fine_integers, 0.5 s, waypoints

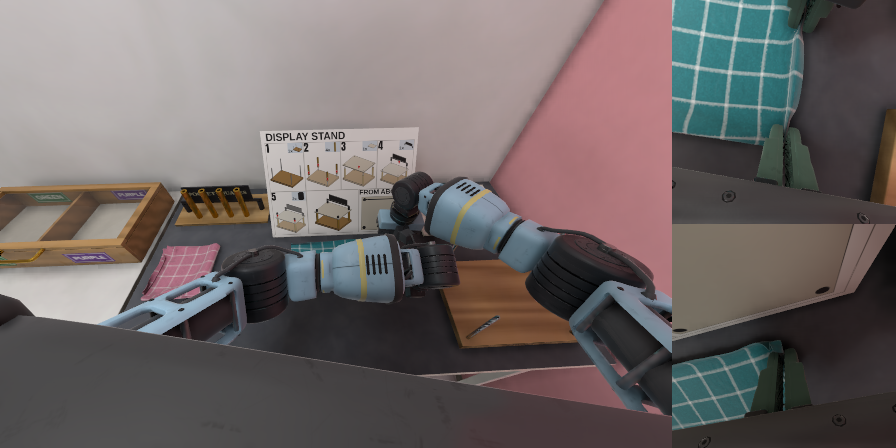R 570 -90 813, -1 7 -100, 14 -99 -7, 4. L 452 -115 816, 33 10 -94, 15 -99 -5, 5. Base. Head 8 50. Camera 144 11 1389, 64 9 -76, 14 -99 0
57045,-9044,81333,-30625,-2128,132,444,45207,-11514,81575,-30149,-2149,-5240,481,0,0,0,1394,8716

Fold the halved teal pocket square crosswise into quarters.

56905,-8437,80988,-30611,-2119,167,0,45138,-10865,81176,-30119,-2159,-5145,669,2,-22,-3,1388,8702
